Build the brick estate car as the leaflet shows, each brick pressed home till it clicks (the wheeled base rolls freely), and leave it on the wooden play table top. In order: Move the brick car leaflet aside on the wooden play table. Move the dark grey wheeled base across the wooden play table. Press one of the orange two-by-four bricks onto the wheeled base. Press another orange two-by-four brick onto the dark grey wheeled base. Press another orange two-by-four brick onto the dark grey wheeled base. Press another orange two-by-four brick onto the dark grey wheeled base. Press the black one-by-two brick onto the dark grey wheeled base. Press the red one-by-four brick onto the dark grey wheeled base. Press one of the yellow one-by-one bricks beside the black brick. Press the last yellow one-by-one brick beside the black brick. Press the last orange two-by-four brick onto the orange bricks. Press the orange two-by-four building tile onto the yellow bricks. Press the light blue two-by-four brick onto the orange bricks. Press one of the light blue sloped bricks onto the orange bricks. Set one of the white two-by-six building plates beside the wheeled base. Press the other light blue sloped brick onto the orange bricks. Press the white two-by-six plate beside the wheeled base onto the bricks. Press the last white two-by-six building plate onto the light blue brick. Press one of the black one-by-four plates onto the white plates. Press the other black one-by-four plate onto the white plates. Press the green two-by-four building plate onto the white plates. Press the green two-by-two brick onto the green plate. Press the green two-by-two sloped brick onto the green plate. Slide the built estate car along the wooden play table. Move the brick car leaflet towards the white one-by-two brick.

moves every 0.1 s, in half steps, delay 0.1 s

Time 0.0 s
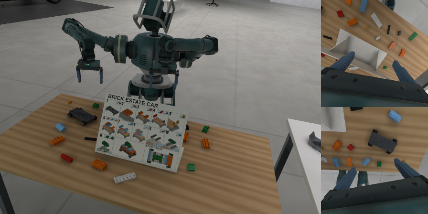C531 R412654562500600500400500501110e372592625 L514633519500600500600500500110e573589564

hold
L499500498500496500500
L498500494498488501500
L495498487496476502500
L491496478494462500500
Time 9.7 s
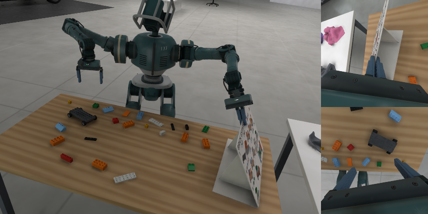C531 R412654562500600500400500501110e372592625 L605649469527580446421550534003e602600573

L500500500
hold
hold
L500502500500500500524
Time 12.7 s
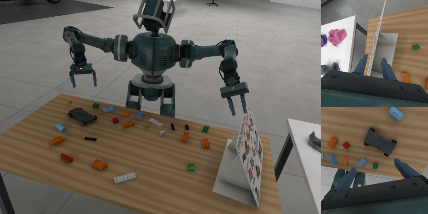C531 R403664566512599496401512492110e367608636 L598637472527580446421550534040e601594575

R510532498498482494500e493544494
R516530496498480494500e494538492
R521530493498478494500e495538483
R524528490498476494500e494536481
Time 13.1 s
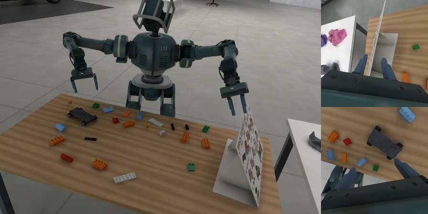C531 R407671565517599497404516478110e365617635 L599637472527580446421550534040e601594575

R526526489497474497500e497530473
R528524488497472499500
R528522488497472499500
R527520487498472501500e501522467
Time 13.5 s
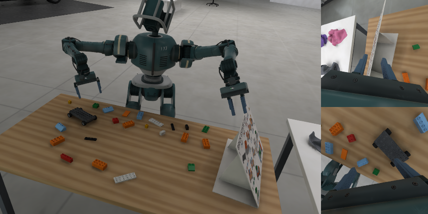C531 R413676562519598499411517458110e365623629 L599637472527580446421550534040e601594575

R525516487497472503500e502510464 Le498496501
R522512486496472506500e502502464
R520508485497470508500e504496464 Le498498501
R519508488498472510500e505492465 Le499498503
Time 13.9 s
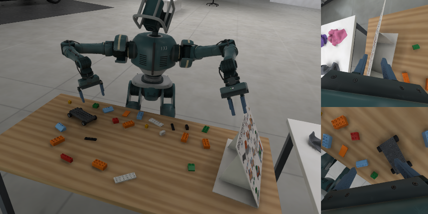C531 R418678559515599500421512440110e366625621 L598637472527580446421550534040e601593575

R511508491498476510500e504494468
R509504490498478510500e504490474 Le500502500
R505504491499480509500e506488478
R503502492498482510500e505486481 Le499500498
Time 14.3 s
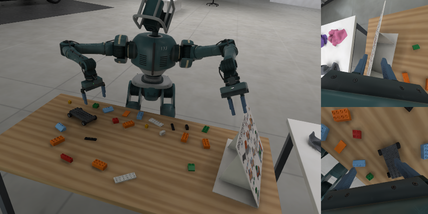C531 R419680557508600501431506428110e367623615 L598637472527580446421550534040e601593575

R501500493499484507500
R500500494499486507500e505488487
R498500494499490507500
R498498496498492505500
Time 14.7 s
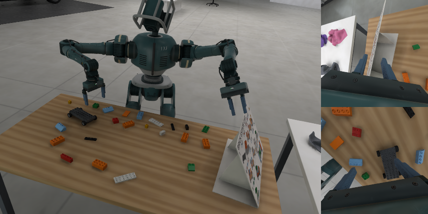C531 R419680556502600500439501421110e368620612 L598637472527580446421550534040e601593575

R499500498500494504500e502490495
hold
hold
hold
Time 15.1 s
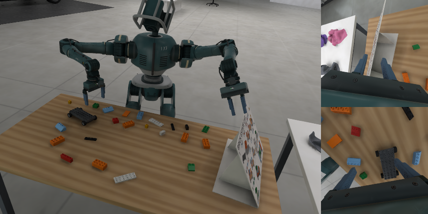C531 R419680556500600500441500419110e368619611 L598637472527580446421550534040e601593575

R491502499500500500469
R480506498
R464514496
R450520495
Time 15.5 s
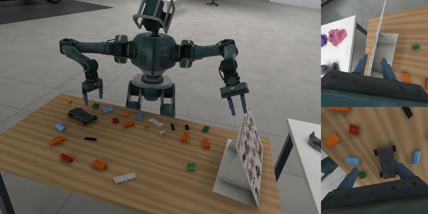C531 R415681555500600500441500419088e367620614 L598637472527580446421550534040e601593575

R434528493
R425536492
R435540495
R455538495500500500500
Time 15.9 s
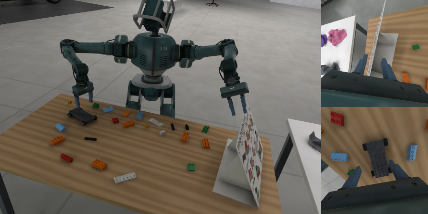C531 R401688554500600500441500419079e366622620 L598637472527580446421550534040e601593575

R479532496
R493524499
R500514500
hold
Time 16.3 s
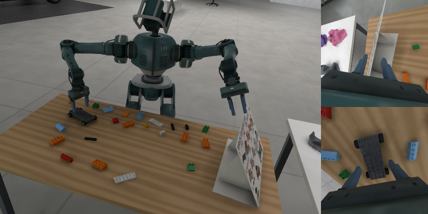C531 R398694554500600500441500419079e366623620 L598637472527580446421550534040e601593575

R502502499
hold
hold
hold
R501516502
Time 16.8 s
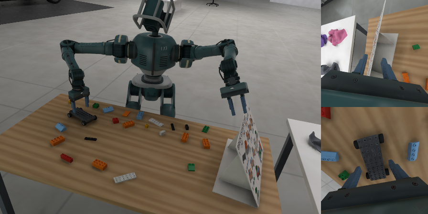C531 R398694554500600500441500419079e366623620 L598637472527580446421550534040e601593575

R502534504
R502546504
R501546502
R502534499
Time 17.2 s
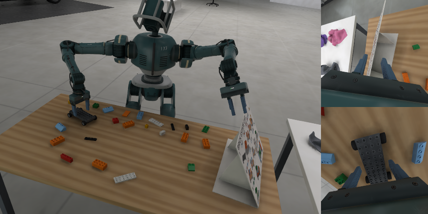C531 R398702554500600500441500419079e366624618 L598637472527580446421550534040e601593575

R502518499498500501460
R500508500498500501460
R498502501500500500460
R500500500500500500460
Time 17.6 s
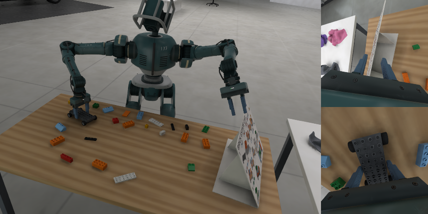C531 R399705554500600500441500419063e366625618 L598637472527580446421550534040e601593575

R500500500500500500490
R500500500500500500490
R500500500500500500490
hold
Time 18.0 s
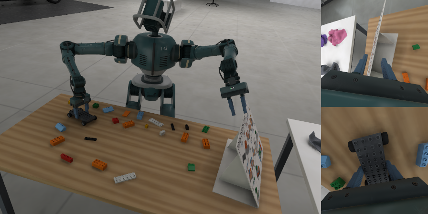C531 R399705554500600500441499419063e366625618 L598637472527580446421550534040e601593575

hold
hold
hold
R500488500
R504476498
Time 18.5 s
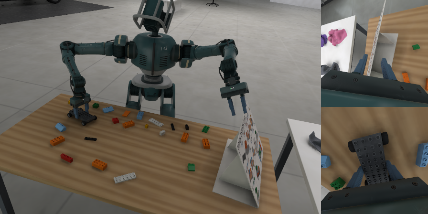C531 R399704554500600500441500419063e366625618 L598637472527580446421550534040e601593575

R518460492500506500500
R536452483500514500500
R566458466500526500500e515482442 Le501500502
R592472455502534499500
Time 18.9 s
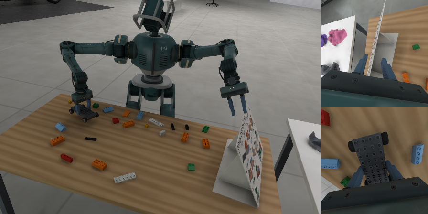C531 R406696550500600499433500426063e368623613 L598637472527580446421550534040e601593575

R606484447502540499500
R610494447500542500500
R610498447500542500500
R610498447500542500500e564494404
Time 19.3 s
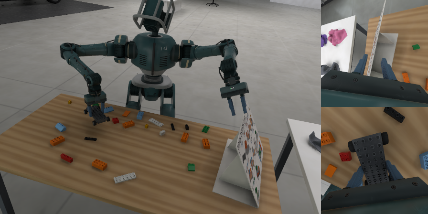C531 R429694539499600500414500449063e378620591 L598637472527580446421550534040e601593575

R607500446499542498500e574490408
R607500446499542498500
R607498446500542500500
R610498447500542500500
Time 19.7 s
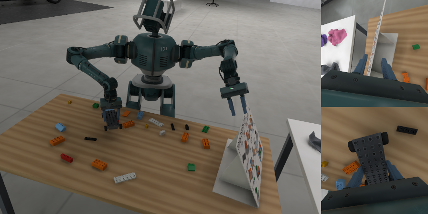C531 R452694528500600501403500478063e395620572 L598637472527580446421550534040e601594575

R608500448500542500500
R608502448500542500500
R608510448499542498500e606510453
R601522451499538498500
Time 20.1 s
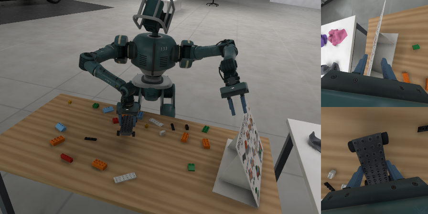C531 R476695516500600501400500509063e417622560 L598637472527580446421550534040e601594575

R575538462500530500500
R546548476498518501500
R519544488498508501500
R505532496
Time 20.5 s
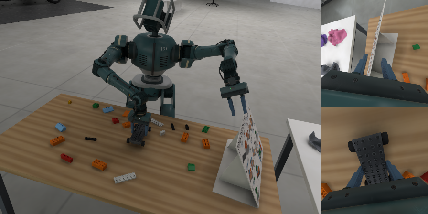C531 R487703511500600501403500524063e431628556 L598637472527580446421550534040e601593575

R497518499
R497506499
hold
R498504501
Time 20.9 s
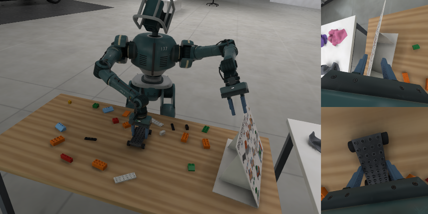C531 R487705510499600499403500524063e431629556 L598637472527580446421550534040e601593575

hold
hold
hold
hold
R499504503502502499513
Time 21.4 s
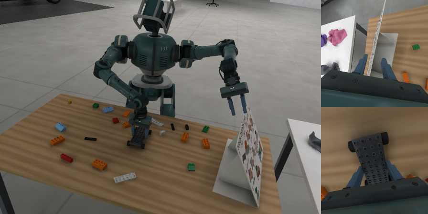C531 R487705510499600499403500523063e431629556 L598637472527580446421550534040e601593575

hold
R498502501
hold
R500498500 L500498500
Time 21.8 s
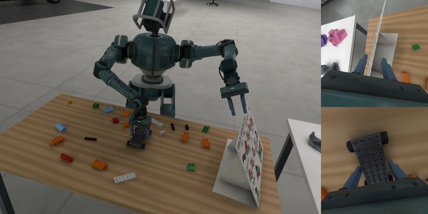C531 R487706511500600500403500524076e431630556 L598637472527580446421550534040e601593575

R500488500 L500488500
R496474500 L497476503503500501500
R481458501500502500500 L487460516507496506500
R460448502500504500500 L475456532511490511500
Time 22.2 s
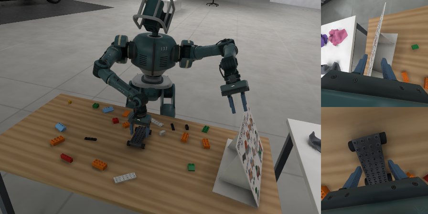C531 R486701511500600500403500525076e429627557 L598632473526581448419548534040e600592575

R425450503500508500500e431464516 L456482555517484519500
R396460507500514500500e413464526 L444524573523480525500
R380472509500516500500 L445562575525480524500
R378480508500516500500 L449588569526480521500
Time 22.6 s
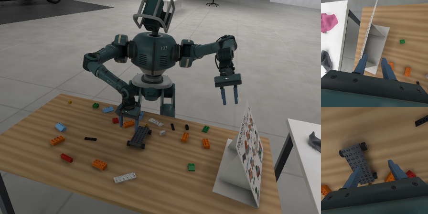C531 R466692512500600500406500533076e411620562 L587635487518591463409530529040e602589577

R375484507500516500500 L453602563526480520500
R376488509500516500500e424490547 L455604562523482519500
R376488509500516500500e429492552 L456604560522482517500
R376486509500516500500e436492553 L458602559521482515500
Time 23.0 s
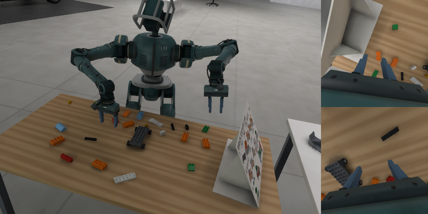C531 R439689514500600500410501544076e394619573 L577656500510598481403513519040e605595577

R375486507501516502500 L458598555521484513500
R376488509503516501500 L463590550521484513500
R375486507500516500500 L470572541517486510500
R376488509500516500500 L475556532512490508500
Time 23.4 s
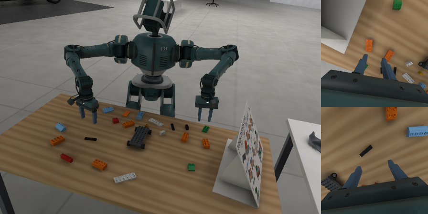C531 R412686515500600500416500555076e383619584 L569675510502600496400503509040e606602575

R378488508500516500500e470498541 L483536520509494505500
R378488508500516500500e476496532 L492520512
R384488508500516500500e482496529 L497508503
R393490508500514500500 L500502500500500500500
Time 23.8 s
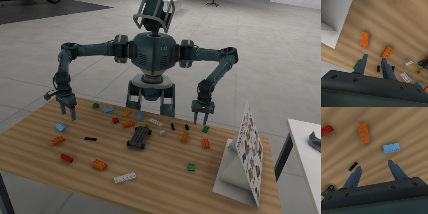C531 R387683517501600500423500564076e377618591 L567681514500600500400500506040e606604574

R411490505501512502500
R432492503501510502500 L500498500
R458494503
R477498501498502501500
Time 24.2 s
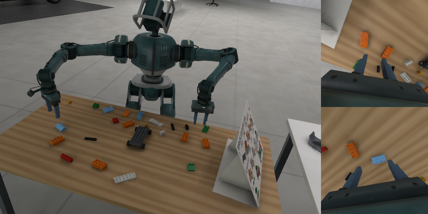C531 R371681518500600501428500569076e376619593 L567681514500600500400500506040e606604574

R489500500
hold
hold
hold
R500504500 L500504500
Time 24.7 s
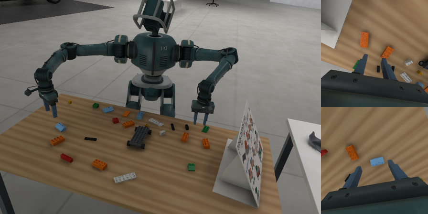C531 R370681518500600500428500570076e376619593 L567681514500600500400500506040e606604574

R500518500e501514497 L500518500e497512499
R500534500e501532497 L500536500e497530499
R502546499e501544497 L500548500e497544499
R502548499e501546497 L500548500e499548498
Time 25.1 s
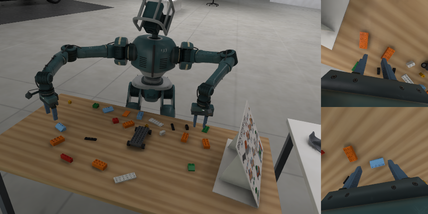C531 R370688518500600500428500570076e376625593 L567688514500600500400500506040e605610574

R500544500e502544499 L500544500e500546500
R500534500e500538500 L500532500e500538500
R500516500e499524498 L500516500
Re500504500
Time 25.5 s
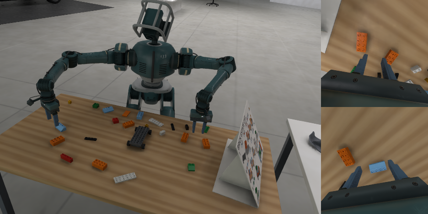C531 R370695518500600500428500570076e376633593 L567694513500600500400500506040e605617574

hold
hold
hold
hold
B508502507
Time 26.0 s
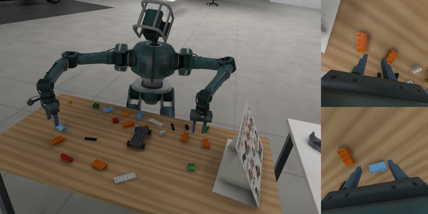C531 R370695518500600500428500570076e376632593 L567694514500600500400500506040e605617574

L500500500 B522505519
B533507528
B532507528
B520504517
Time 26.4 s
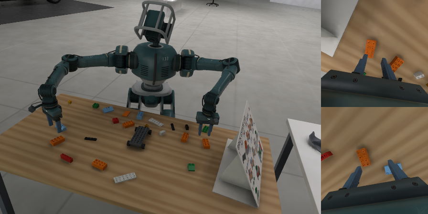C531 R381695498500600500424500564076e382632574 L578695507500600500400500499040e612617570

hold
hold
hold
hold
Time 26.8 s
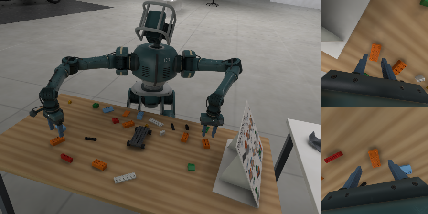C531 R383695496500600500423500564076e383632571 L579694506500600500400500498040e613617569

hold
hold
L500500500500500500507
hold
hold
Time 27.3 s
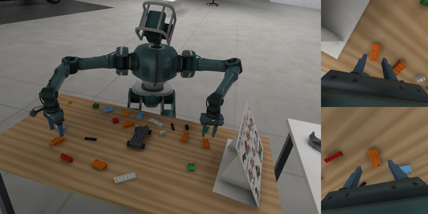C531 R383695496500600500423500564076e383632571 L579694506500600500400500498047e613617570

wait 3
L500512500
L498526501
L498542501
L498550501500498500500
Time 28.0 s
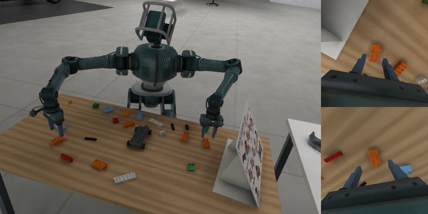C531 R383695496500600500423500564076e383632571 L579698506500600500400500498047e613620569

L500548500
L500536500
L500522500
L500514500500500500460
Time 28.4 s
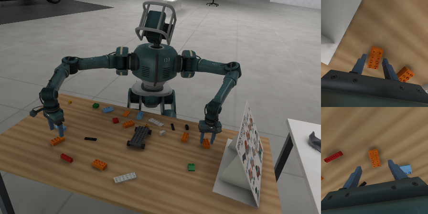C531 R383695496500600500423500564076e383632571 L579707507500600500400500497047e612623567

L500506500500500500460
L500502500500500500460
L500500500500500500464
hold
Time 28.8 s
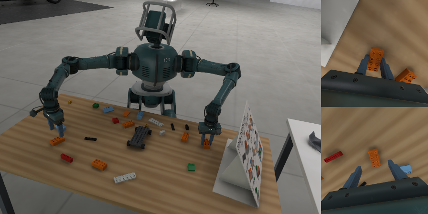C531 R383695496500600500423500564076e383632571 L579708507500600500400500497031e612624567

hold
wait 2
R499494498500500500471 L500488500
R499492498 L496474501
R499500498 L482458502500502500500
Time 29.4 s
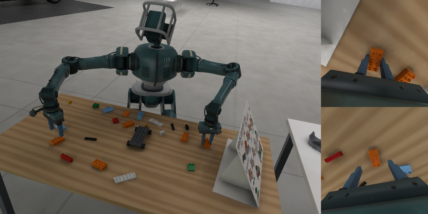C531 R383694496500600500423500564066e383632571 L579706507500600500400500497031e613623567

R499512496 L460450501500504500500
R501516496 L427452501500506500500
R502514499 L399462506500508500500
R500508500 L384472507500510500500
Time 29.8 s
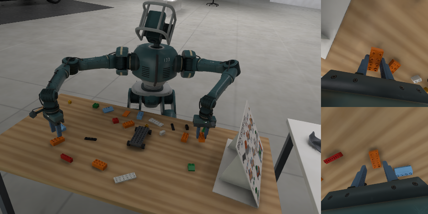C531 R383697495500600500423500564047e384633570 L565696507500600500400500502031e607618564

R498504501 L380480506500512500500
L377486505500512500500
L377488505501510502500
L378488507501510502500
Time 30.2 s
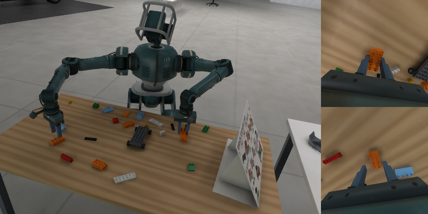C531 R383697495500600500423500564047e384633570 L539692508500600500400500510031e592616556

L379488505500510500500
L377488505500510500500
L378488507500510500500e403498480
L380494506498512501500e400502485
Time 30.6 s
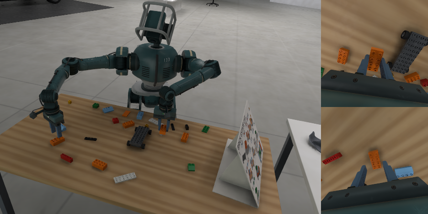C531 R383697495500600500423500564047e384633570 L513690509501600501401501517031e572616550

L384502505499510503500
L408520503501508502500
L439534501
L473536501498502501500
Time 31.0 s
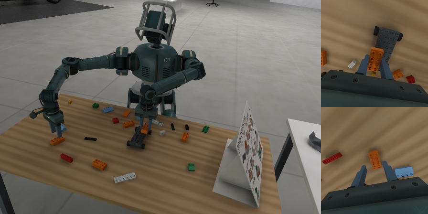C531 R382697495500600500423500564047e384633570 L493693510500600501403500523031e555620548

L494528500
L500516500
hold
L500502500
